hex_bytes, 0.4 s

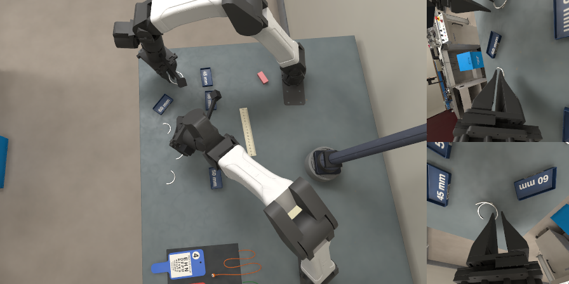R -137 876 452, -1 100 -1, -70 -1 -71, 14. L -98 851 305, -65 65 38, 59 76 -29, 5. Camera 1706, 0 96 26, 100 0 0

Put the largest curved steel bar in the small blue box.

8037FF832800800800CEC800800800800800800ED2
